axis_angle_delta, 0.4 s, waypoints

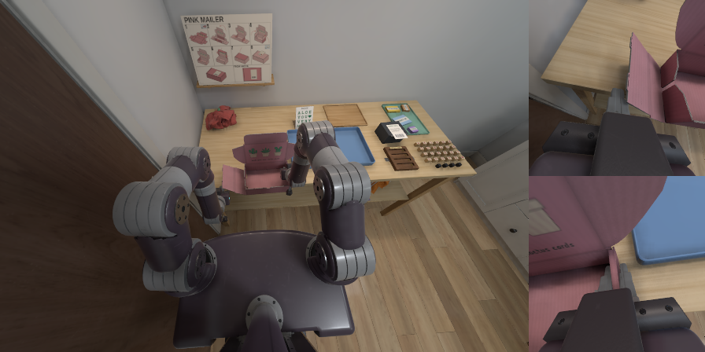R 524 -155 832, 70 2 -72, 3 -100 0, 13. L 418 181 849, 80 3 -60, 4 -100 0, 0. Base. Camera 10 -4 1622, 52 -3 -85, -6 -100 0

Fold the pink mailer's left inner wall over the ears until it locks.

right position: 0.0 0.0 -0.5; rotation: 0.08 -1.00 -0.04 1.2; gripper: 0.4
left position: 5.3 3.1 -0.4; rotation: 0.00 1.00 0.04 7.5
base: 0.0 0.0 0.0
